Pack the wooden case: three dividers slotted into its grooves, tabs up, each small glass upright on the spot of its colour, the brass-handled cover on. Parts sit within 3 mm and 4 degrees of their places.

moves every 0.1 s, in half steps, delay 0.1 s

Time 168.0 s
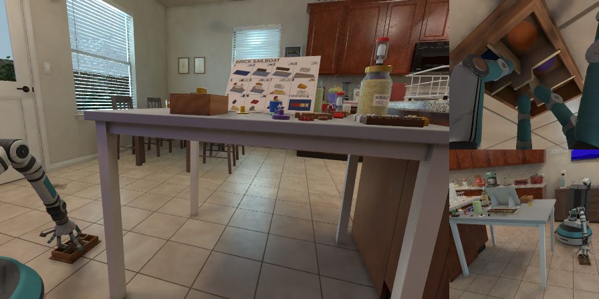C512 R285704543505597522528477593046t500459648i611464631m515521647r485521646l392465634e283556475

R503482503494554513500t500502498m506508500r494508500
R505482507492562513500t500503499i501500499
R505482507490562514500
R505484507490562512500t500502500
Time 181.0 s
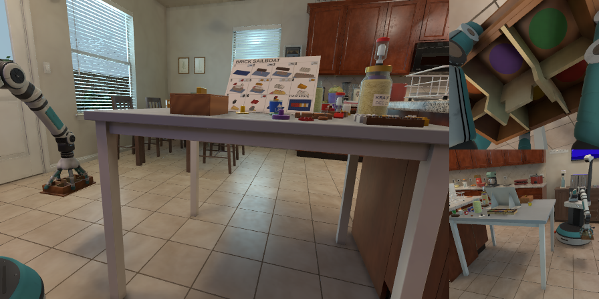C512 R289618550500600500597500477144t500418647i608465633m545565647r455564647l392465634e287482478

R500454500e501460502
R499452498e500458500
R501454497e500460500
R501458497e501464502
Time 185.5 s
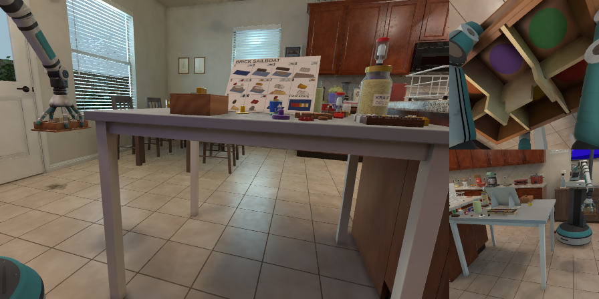C512 R289536550500600500597500477144t500418647i608465633m546564647r455564647l392465634e287400478

R499454498e500462500
R501458496e501464502
R499458498e501464502
R499464498e499470504
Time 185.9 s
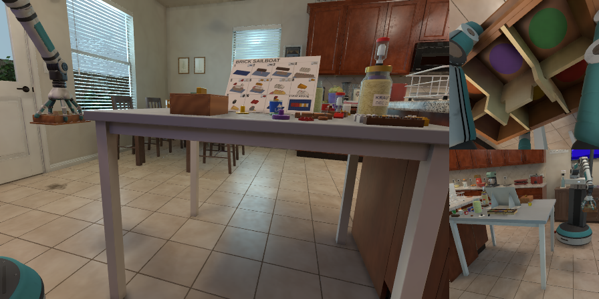C512 R289527550500600500597500477144t500418647i608465633m546564647r455564647l392465634e287391478

R499474498e499478504
R501482497
hold
hold
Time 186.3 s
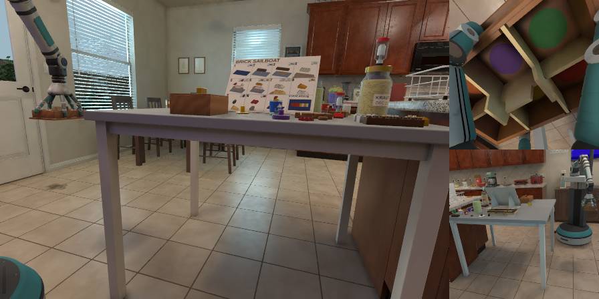C512 R289522550500600500597500477144t500418647i608465633m546564647r455564647l392465634e287386479

hold
R499492498
hold
R501490497
R511480494
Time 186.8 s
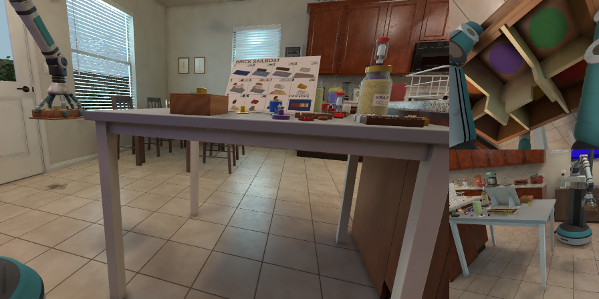C512 R289522550500600500597500477144t500418647i608465633m546564647r455564647l392465634e287385479

R526468489
R547448483
R565430479
R575418477500502500500
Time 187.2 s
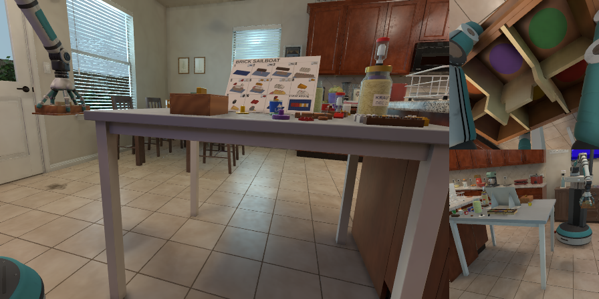C512 R297514548500600500597500477144t500418647i608465633m546564647r455564647l392465634e290380476

R576418475
R576418475
R576422475
R582432475498502501500
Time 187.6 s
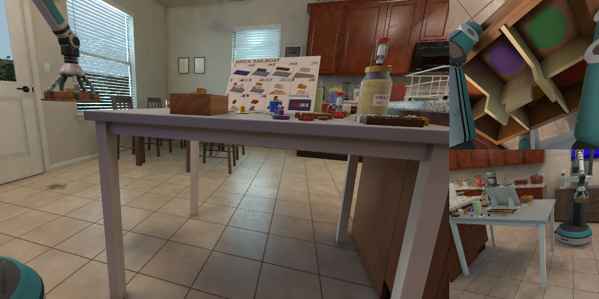C512 R313497543500600500597500476144t500418647i608465633m546564647r455564647l392465634e298368469

R592446471
R599468468500502500500
R603484467
R605492466
